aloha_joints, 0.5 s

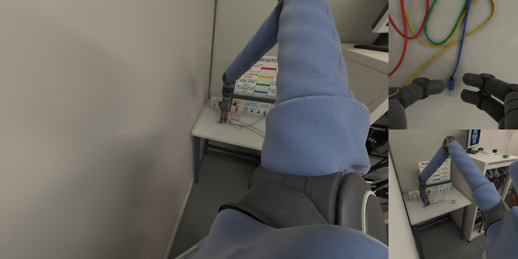R joints -41 134 -14 92 -25 30 -10, 650 -776 41, 0 1 -100, -69 73 1, 27, tips 0 -25 159, 15 24 160, -15 24 160. Torso joints 687. Base. Head -39 40. Camera 122 -63 662, 60 -47 -65, -62 -78 0
[-0.710, 2.337, -0.250, 1.610, -0.432, 0.521, -0.176, 0.18, 0.000, -0.025, 0.159, 0.015, 0.024, 0.160, -0.015, 0.024, 0.160, 0.687, 0.000, 0.000, 0.000, -0.672, 0.700]

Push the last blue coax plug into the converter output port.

[-0.725, 2.330, -0.241, 1.609, -0.427, 0.504, -0.174, 0.17, 0.000, -0.025, 0.159, 0.015, 0.024, 0.160, -0.015, 0.024, 0.160, 0.687, 0.000, 0.000, 0.000, -0.672, 0.700]
